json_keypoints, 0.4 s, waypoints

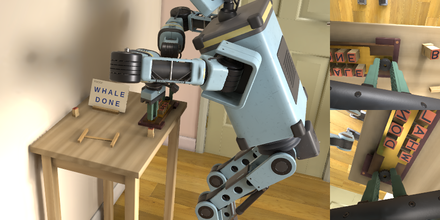R 348 -38 38, 0 0 -100, 82 57 0, 22. L 351 143 40, 1 0 -100, 19 98 0, 23. Base. Camera -129 1587 863, 25 -85 -46, -95 -31 5
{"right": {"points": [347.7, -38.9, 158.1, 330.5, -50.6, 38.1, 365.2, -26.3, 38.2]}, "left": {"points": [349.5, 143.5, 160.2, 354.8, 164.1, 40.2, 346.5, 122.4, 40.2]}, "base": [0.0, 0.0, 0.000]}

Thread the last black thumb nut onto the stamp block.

{"right": {"points": [348.9, -38.2, 158.1, 335.4, -47.9, 38.2, 362.3, -29.1, 38.1]}, "left": {"points": [350.8, 143.5, 160.2, 354.9, 159.3, 40.2, 348.5, 127.0, 40.2]}, "base": [0.1, -0.3, 0.000]}
